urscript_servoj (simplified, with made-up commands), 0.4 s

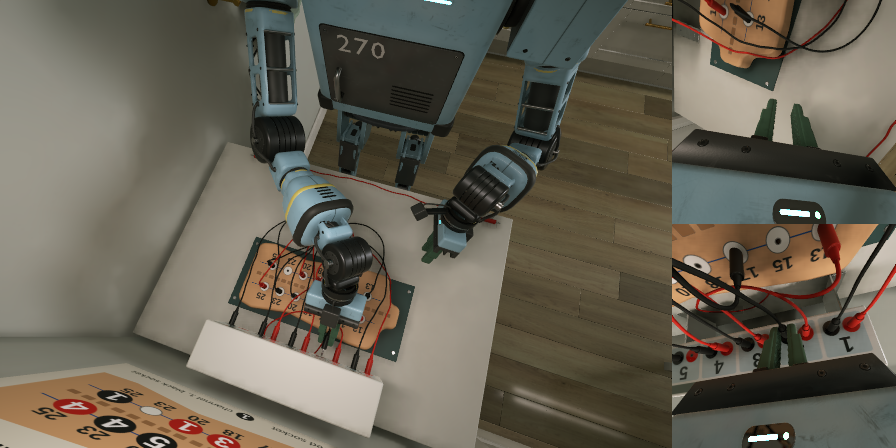R joints 51 -7 -51 65 -4 -72 52, 597 35 113, 68 0 -73, 0 100 0, 11. L joints 8 21 -17 132 21 -99 125, 352 195 106, 38 -16 -91, -92 -11 -37, 22. Torso joints 519. Base. Camera 580 85 836, -30 -14 -94, -31 95 -5
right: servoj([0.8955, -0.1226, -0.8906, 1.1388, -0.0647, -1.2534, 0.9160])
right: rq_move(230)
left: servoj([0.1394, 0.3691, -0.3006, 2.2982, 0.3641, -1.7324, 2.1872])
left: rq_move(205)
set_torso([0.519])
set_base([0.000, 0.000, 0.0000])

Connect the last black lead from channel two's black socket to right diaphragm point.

right: servoj([0.9240, -0.1412, -0.8796, 1.0676, -0.0541, -1.2145, 0.9055])
right: rq_move(255)
left: servoj([0.1414, 0.3684, -0.3004, 2.2930, 0.3654, -1.7312, 2.1862])
set_base([0.000, 0.000, 0.0001])
